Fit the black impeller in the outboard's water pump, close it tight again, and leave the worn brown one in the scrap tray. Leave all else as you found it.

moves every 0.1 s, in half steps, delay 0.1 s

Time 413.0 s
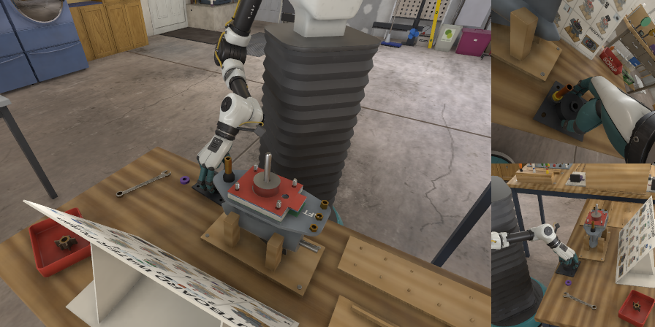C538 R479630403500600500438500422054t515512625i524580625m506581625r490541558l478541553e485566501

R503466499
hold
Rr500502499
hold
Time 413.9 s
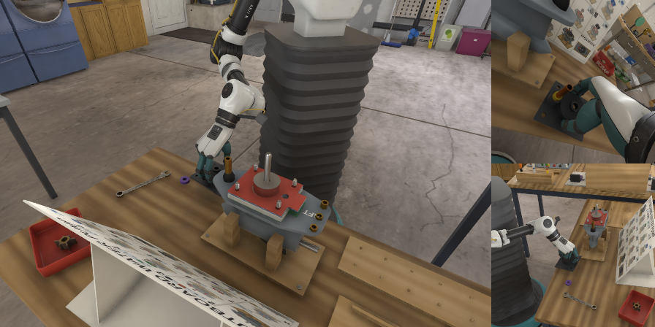C538 R479618401499600501433500426054t515512625i524580625m506581625r490543555l478542551e483566499

R515376475500530506500
R515370469500528506500
R516372459499522504500
R520378448497516503500
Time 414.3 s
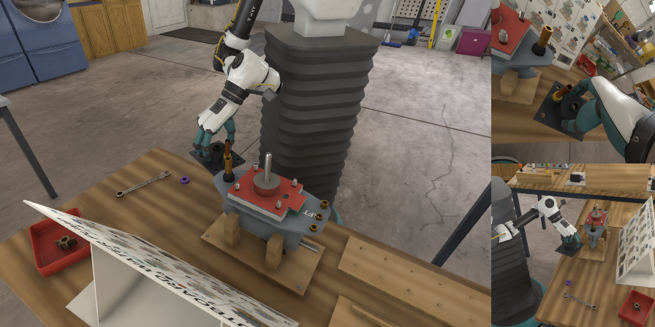C538 R482595396495600501421497439054t515512625i524580625m506581625r490543555l478542551e487570486

R527388433496508501500
R535398423496500499500
R545408414498492495500
R553416408496484494500
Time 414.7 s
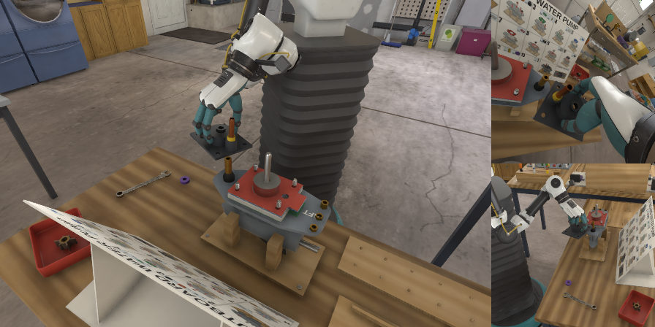C538 R487576382496600498420496441054t515512625i524580625m506581625r490543555l478542551e498572464

R560426406496478494500
R566434406498472495500
R572448408501468496500
R575460412503466499500
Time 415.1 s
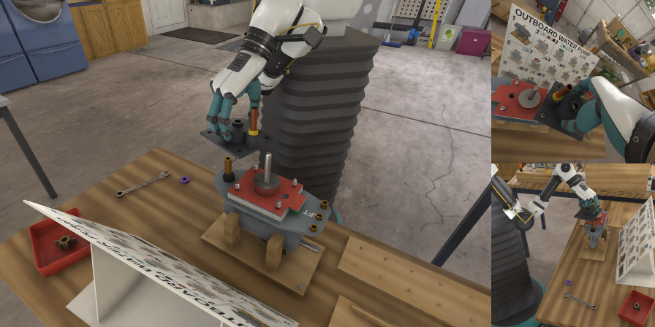C538 R499563364500600498430498428054t515512625i524580625m506581625r490543555l478542551e512567444

R569474429502468501500
R557484446502472501500
R536502470502482501500
R518518485
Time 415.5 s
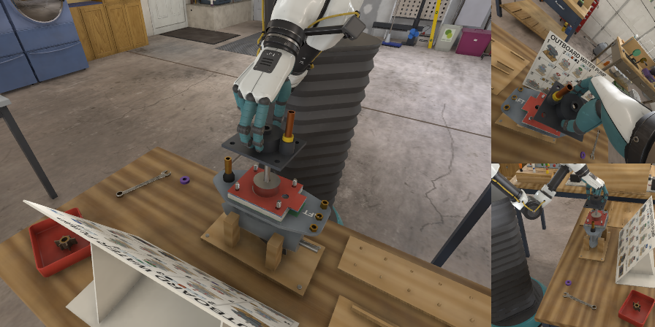C538 R510561352500600500445500417054t515512625i524580625m506581625r490543555l478542551e522562435

R507532498500498500500
R501536503
R501526504
R501510503
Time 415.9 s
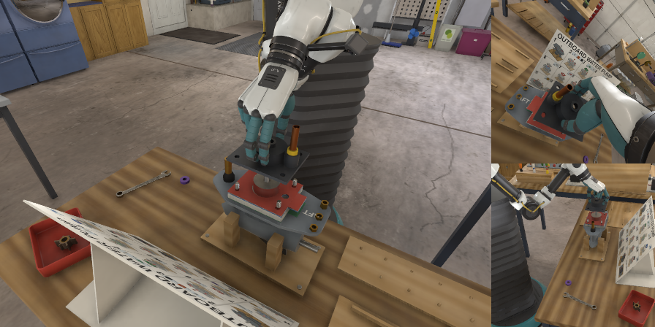C538 R510567352500600500446500416054t515512625i524580625m506581625r490543555l478542551e522564437

hold
hold
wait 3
R502494507
hold
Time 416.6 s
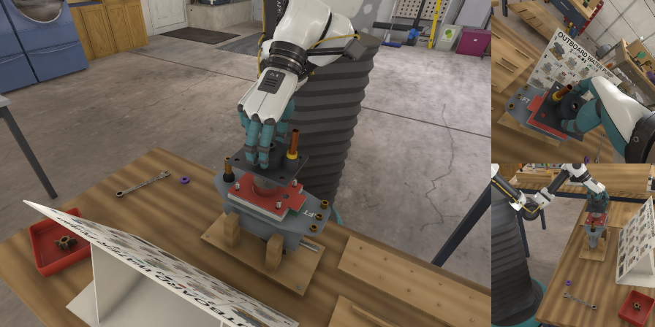C538 R510568352500600500445500416054t515512625i524580625m506581625r490543555l478542551e522564438

hold
hold
hold
R501496503
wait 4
R501498503
R501502503
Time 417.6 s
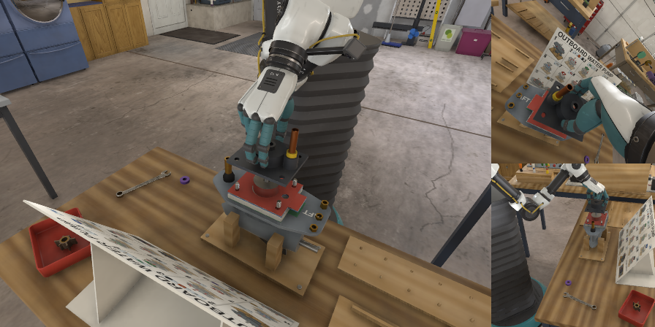C538 R510568352500600500445500416054t515512625i524580625m506581625r490543555l478542551e522565439

R501508503
R501510503
R501510503
R501506503
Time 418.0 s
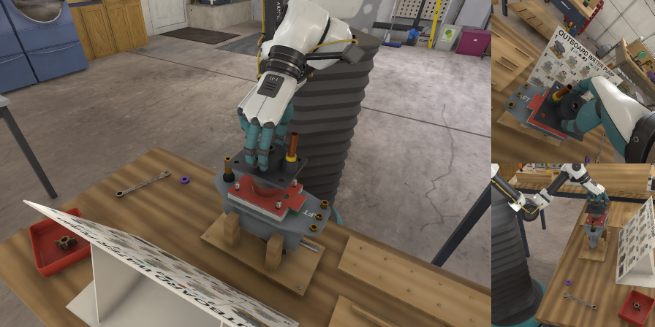C538 R510570352500600500445500416054t515512625i524580625m506581625r490543555l478542551e521565440

hold
hold
hold
R501518503
R501540503
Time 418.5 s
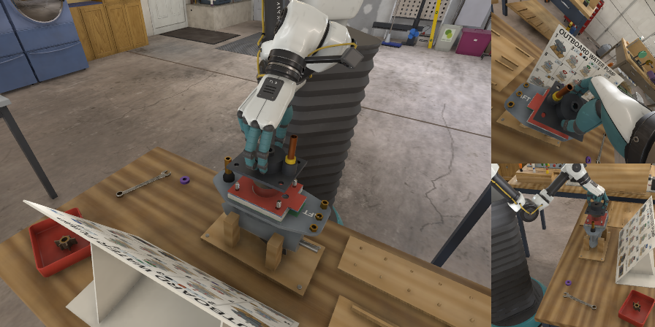C538 R510571352500600500445500416054t515512625i524580625m506581625r490543555l478542551e521566441

R503548503
R503536503
R503530503
R501526503
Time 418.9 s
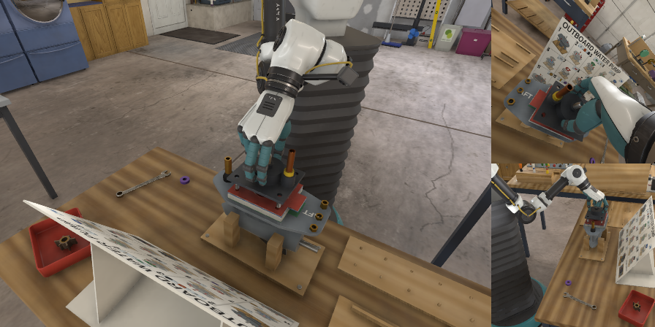C538 R510580352500600500445500416054t515512625i524580625m506581625r490543555l478542551e521568445

R501524503
R501520503
R501512503
hold
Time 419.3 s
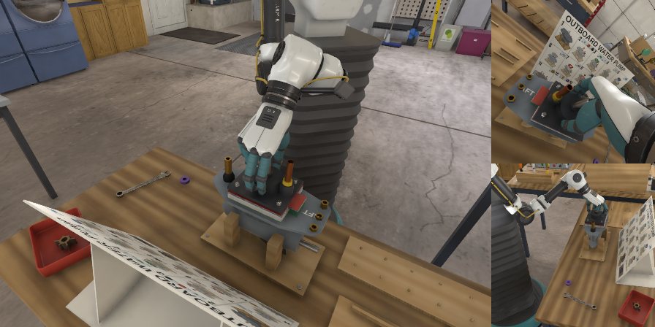C538 R510585352500600500445500416054t515512625i524580625m506581625r490543555l478542551e520569447

hold
Rt501528494i499485498m500486497
Rt500510499i500495499m500495499
Rt500499500i500501500m500501500
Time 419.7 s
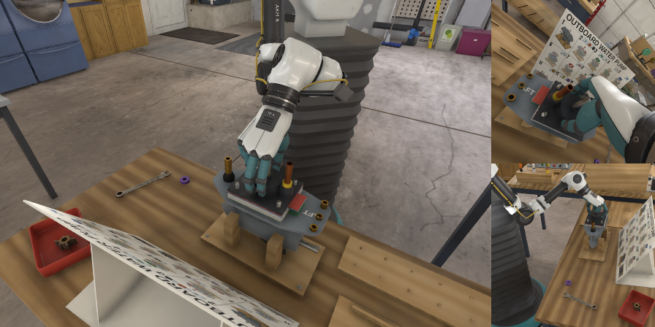C538 R510585352500600500445500416055t515511624i524581625m506581625r490543555l478542551e520569447

Rt500497500i500503500m500503500
Rt501496500i499505500m500505500
Rt501492500i499510500m500510500r500498504l501499504
Rt500494500i500506500m500506500l500499503
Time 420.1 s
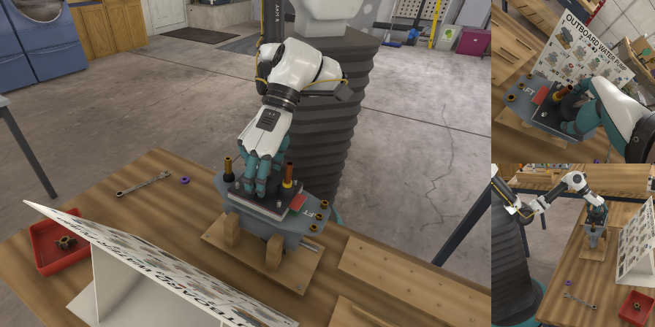C538 R510585352500600500445500416067t515505624i523587625m506588625r490543556l478541552e520569447

Rt500498500m500502500r500498507l501498506
Rt500501500r500500504l500499503
Rt500502500r500500502l500500503
Rr500500502l500500502
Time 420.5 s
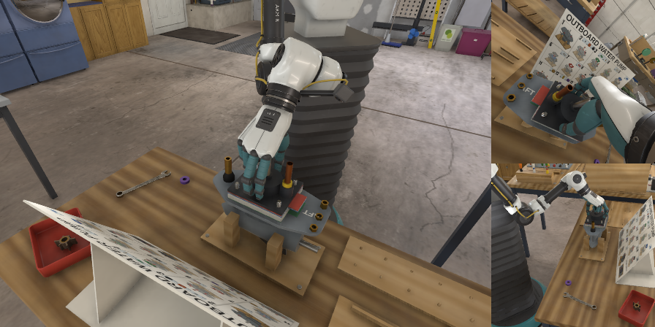C538 R510585352500600500445500416071t515504624i524590625m506590625r490541563l478540558e520569447

hold
Rr500500502
Rr500500502l501500501
R501482503t500512500i500488500m500488500r500499502
R501456503
R502426501t500511500i500489500m500489500
R502406501t500505500i499499500m500499500
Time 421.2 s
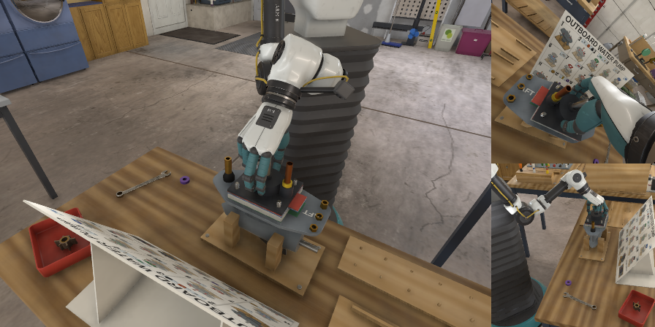C538 R510581352500600500445500416057t516510625i524582626m506582626r490540566l479539559e521568444

R501410503t500520497i499494499m500493498r500500497l500500498
R498434506t502534493i498487498m500487496
R488472511499502502500t502535492i499484498m500484495r500500497l500500497
R470506519496506505500t502536491i498480497m500479495r500500497
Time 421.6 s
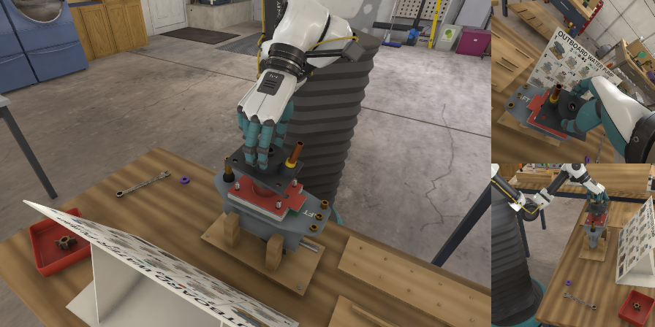C538 R510567353500600500445500416054t515513624i524581625m506583625r490540564l479540557e521565439

R447538532495510507500l501501498
R426560549494512511500r500500497l501501498
R411582560495512513500t502537491r500500497l500501498
R396588570496510518500t499539489i497476496m499487496l500500498
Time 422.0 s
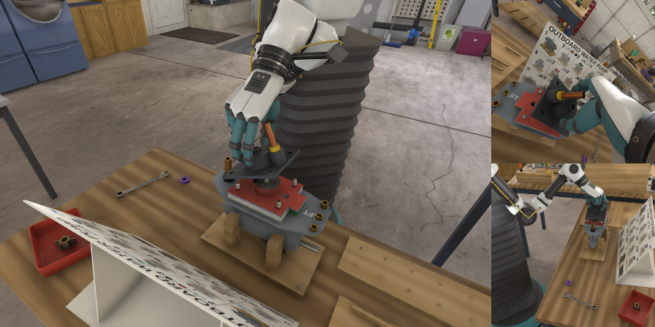C538 R500574358495600497440494420034t517524623i524579625m506567622r491540560l479540554e509570451

R403582572495506515500t501510497i500491498m500498500r499501497l500500498
R413582574497502514500t497471508i502513503m500513505r499500505l500500504
R421596581502500511500t494458513r500500505l500499505
R451558551t497473506
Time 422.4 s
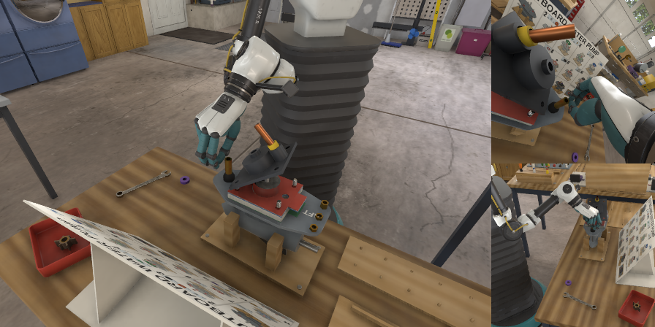C538 R481591372485599494439487422020t516534622i523569625m506569624r490540561l479540555e489570472

R481524525t499492501r500500502
Rm500501500r500500502l500500502
R505496498501500503500r500500502
Rt500501500
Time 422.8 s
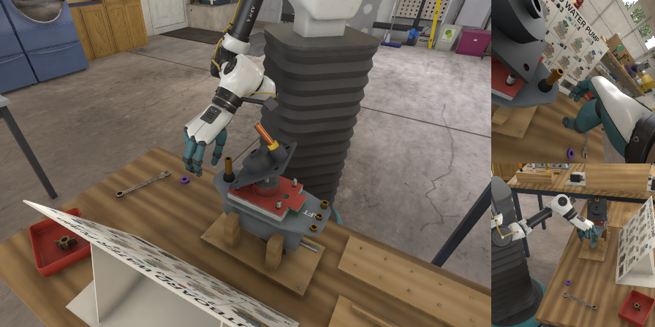C538 R476596377484598494439485422043t515517624i524575626m506575625r490540565l478540559e486569476

Rr500500501
R499498502
R473536535502498501500
R435588579504494501500
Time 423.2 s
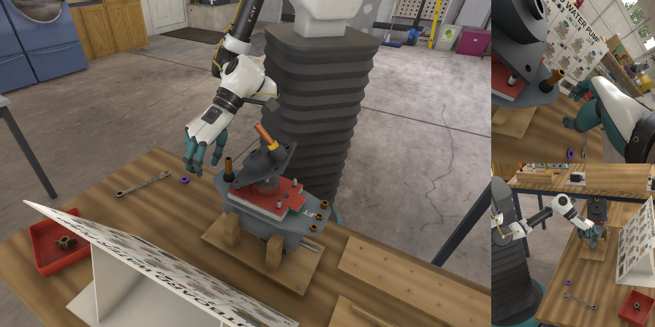C538 R476596377483598495439485422042t515518624i524575626m506575625r490540566l478540559e484569478

R411620611506490500500
R417608611506488494500
R431588601506490487500
R443576592507492481500
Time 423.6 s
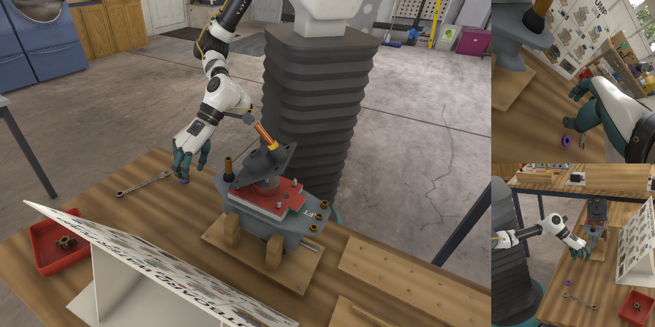C538 R461617396485599497444489418042t515518624i524575626m506575625r490540566l478540559e464554497

R454566577505494479500
R468552557503496480500
R482534534501498485500
hold
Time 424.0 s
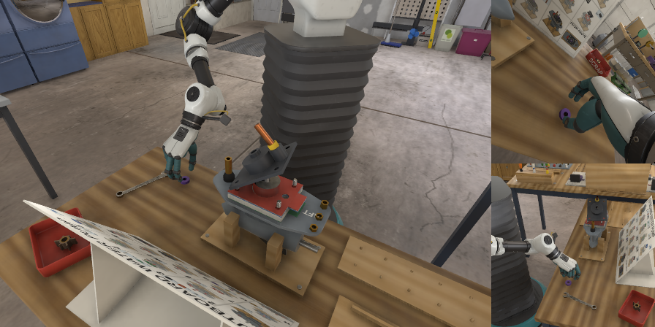C538 R453629410498600500447499415042t515518624i524575626m506575625r490540566l478540559e456543502

R499502504
hold
hold
hold
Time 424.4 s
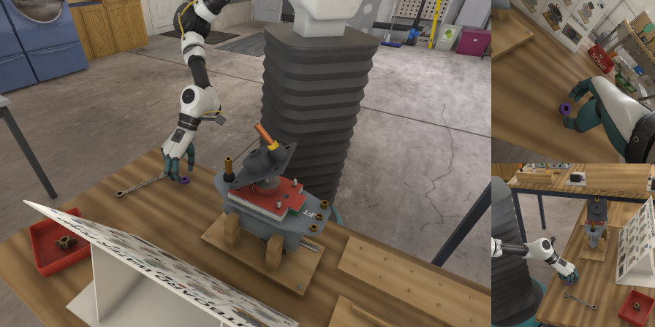C538 R453630411500600500447500415042t515518624i524575626m506575625r490540566l478540559e455542502

hold
R503498497
R504500495
R504500495
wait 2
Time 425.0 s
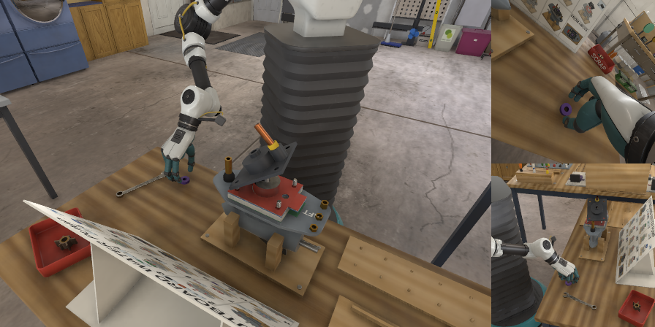C538 R453630411500600500447500415042t515518624i524575626m506575625r490540566l478540559e456543502

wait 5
R501500498
R503508499
R502516501
R502522501
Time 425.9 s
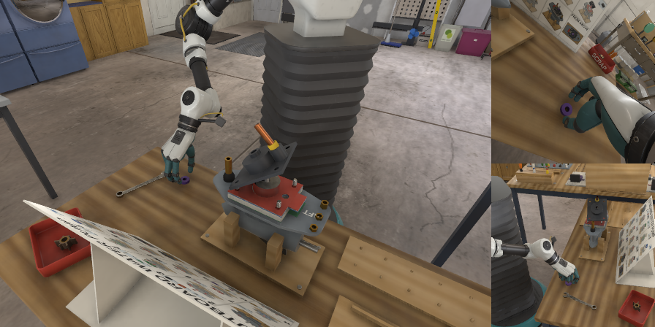C538 R453632411500600500447500415042t515518624i524575626m506575625r490540566l478540559e458545502

R502520501
R504514499
R503504499t500505500i500495500m500495500
hold
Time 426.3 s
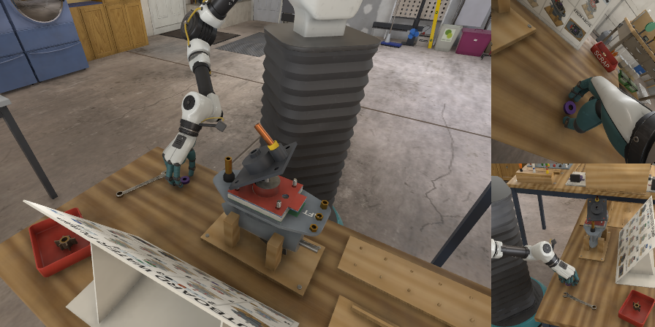C538 R453635411500600500447500415041t514518624i524574626m506574625r490540566l478540559e460548502

Ri500494500m500495500
Rt501506500i500494500m500495500
R501500498500500500500m500495500
Rt501506500
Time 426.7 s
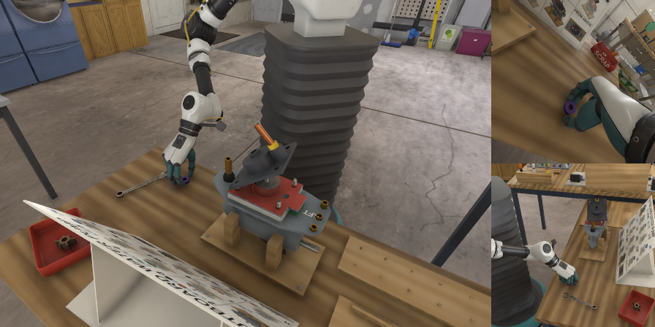C538 R453635411500600500447500415031t514521625i524567626m506567625r490540566l478540559e460548502

Rt501507500
Rt501510498i499496499m500496499
Rt502524493i498489497m500490496r500501498l501500498
Rt501516496i499491498m500492497r500500497
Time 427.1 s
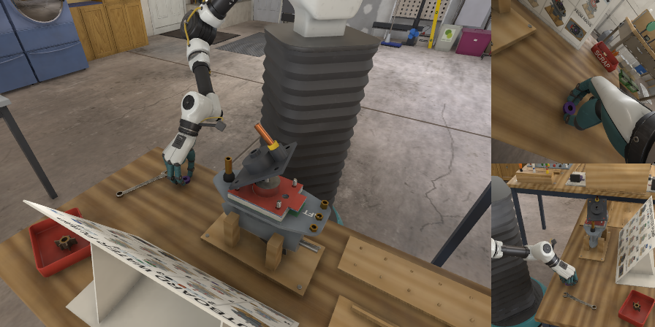C538 R453635411500600500447500415024t515525625i524564625m506565625r490540566l478540559e460548502

Rt501510498i500494499m500494498r500500497l501500497
R502500501t501509498m500495499r500500497
Rt501507498i499496499m500496499r500500497l500500498
Rt500505499i499497499m500497499r500500497l500500498
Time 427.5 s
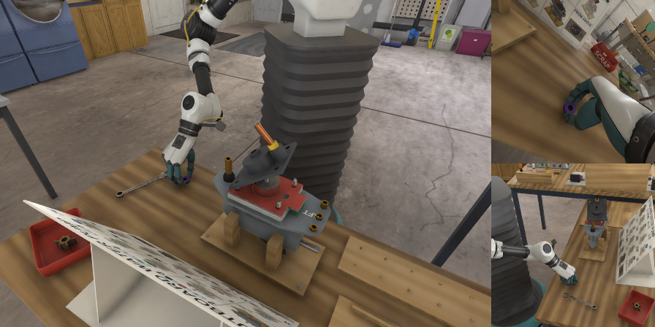C538 R453635411500600500447500415023t515526624i524564626m507564625r490540561l479540556e460548502

R502488501t500503499i499498499m500498499r500501498l500500498
R502464501l500501499
R503454499r499501500
R503468499t501509499i500496500m500496499
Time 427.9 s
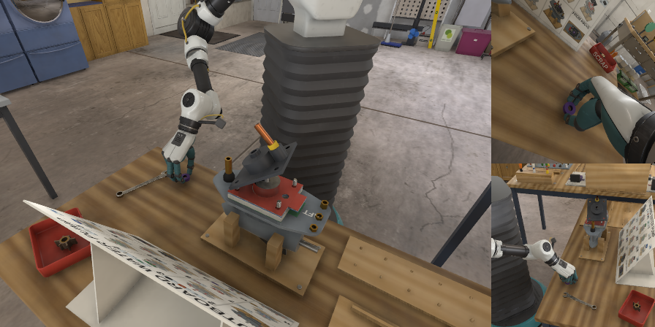C538 R453630411500600500447500415025t515525624i524564625m507564625r490541560l479541554e456543502

Rt501513498i499494499m499494498r499501499l500500499
Rt501514497i499493498r500501498l500501498
Rt501510498i499495498m500495498r500501498
R504494495500502500500t501506499i500497499m500497499r500501498
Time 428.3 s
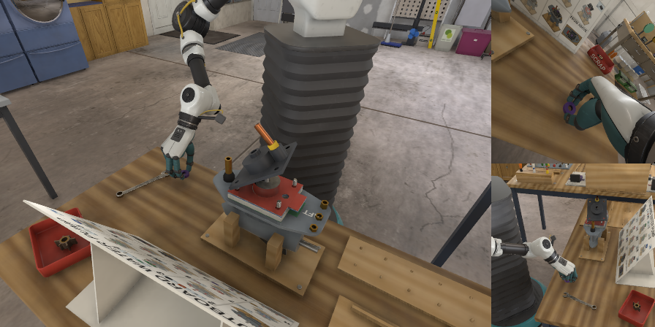C538 R453629411500600500447500415023t515526625i524563626m506564625r490542558l478541553e454542502

R513482481502508501500t501505499m500498499r500501500
R526466462501514503500t500504499i500498499r500500501l501499501
R544450435499518502500t500503499m500498499r500499502l501499502
R555436415499520502500i499499500m500499500r500499503l501499503
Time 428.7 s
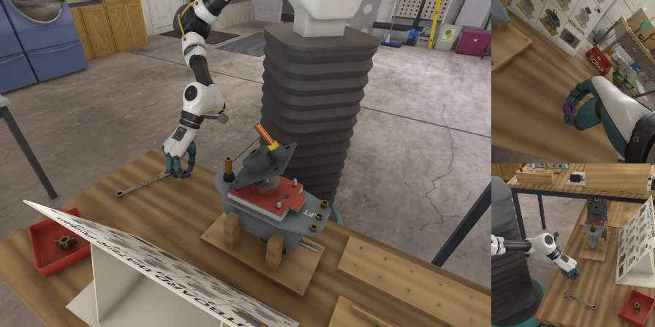C538 R456624405499600500441499419024t515525625i524564625m506564625r490542559l479541553e457546498

R562424405500518500500t500505499i499498500m500498500r500499503
R563414403500514500500t501509498i499496499m500496499r500500501l500500501
R562408407500510500500t501510498i499495499m500495498r500501498l500500498
R558402412t501509498
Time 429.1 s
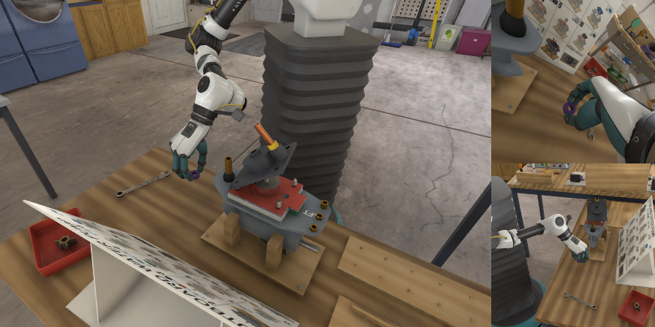C538 R468609387499600500433499426024t515525624i524564625m506564625r490542560l479540555e468559485

R556396418t500508499r500501497
R555392422t500507499i500496499m500497499l500501498
R555388426499496502500l500501499
R558388431499494504500t500505499i500497499m500498499r500500501
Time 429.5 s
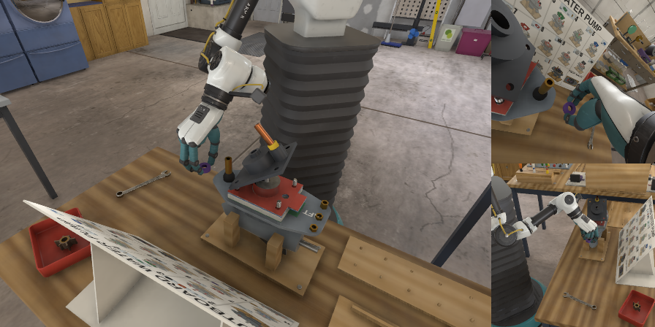C538 R476592373499600500432499426024t515525625i524563626m506564625r490542558l478541552e477564471

R566396436499490502500t500504499i500498499r500499502l501499502
R578406440500486500500r500499503
R594420443501478498500t500503500i500499500m500499500l500499503
R603430447501474498500t501506499i499498500m500498500
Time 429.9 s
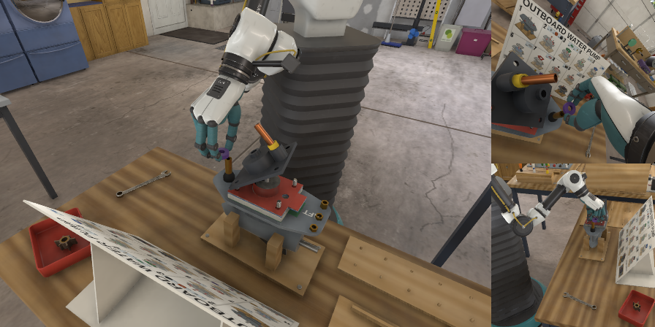C538 R489573361499600499438499421024t515524624i524563625m506564625r490541560l479540554e494567451

R602444455501474498500t501508498i499496499m500497499l501500500
R588458465501476498500t501506499i499497499r500500499l501500499
R560484479501484498500t501504499m500497499
R536502489500490500500
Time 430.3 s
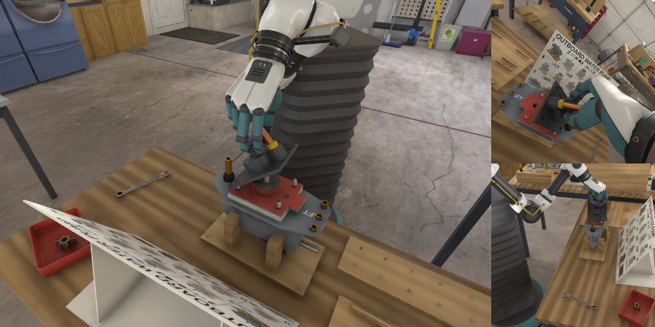C538 R508564352500600500453500412023t516526624i523561625m506565626r490541560l479540555e517564437

R514508496t499504499m500495498
Rt499504499i500499500m500495498
R503500503t500504499m500498499
hold
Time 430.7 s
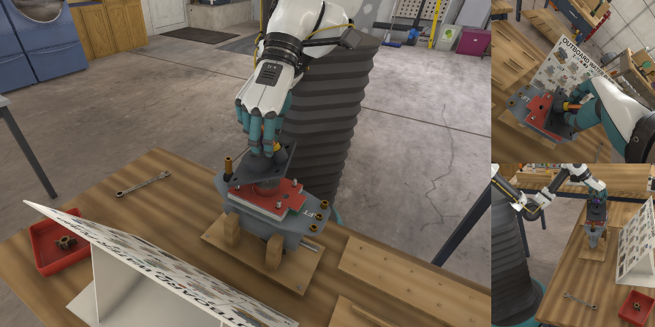C538 R510565351500600500454500411019t515528624i523560625m506563625r490542560l479540554e519564437

Rt500503500
Rt500502500m500498500
Rt500501500i500501500m500499500r500500501
Rr500500502l500500501
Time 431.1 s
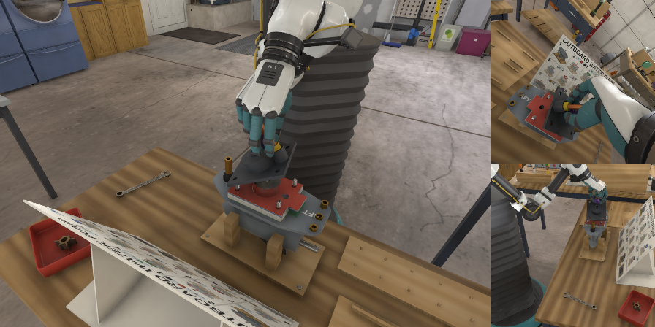C538 R510565351500600500454500411019t515528624i523561625m506564625r490542560l479540554e519564437

Rt501500500l500500502
Rr500499502
Rt499500500m500499500r500499502l500500502
Rr500499503
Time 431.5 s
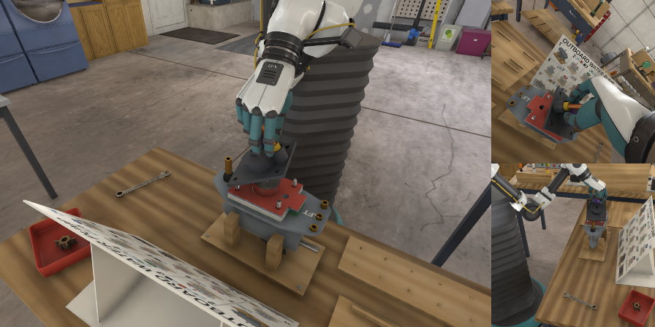C538 R510565352500600500454500411021t516527624i523562625m506564625r490541561l479540556e519564437

R499500502
R497498501t500501500
R497496501l501499501
R497494503
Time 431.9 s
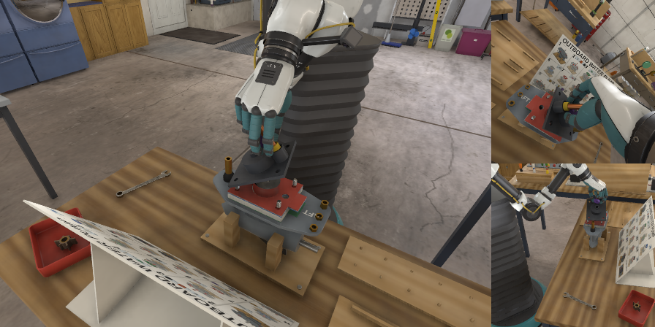C538 R509564351500600500454500411021t515527624i523562625m506564626r490540563l479540557e518564437

R496492505r500500502
R494490506
R491488507
R491488507
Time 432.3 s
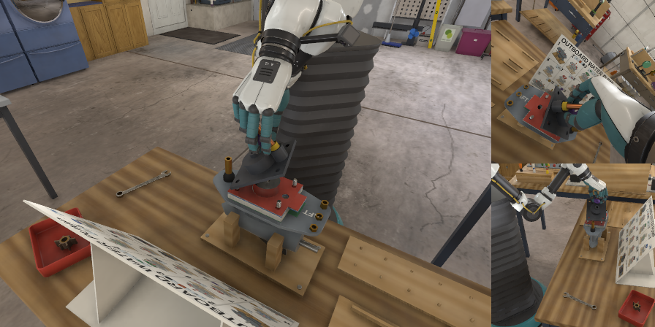C538 R508563352500600500454500411021t515527624i523562625m506564626r490540565l479539558e517563437

R491488507
R490488509
R488486511
R485486512
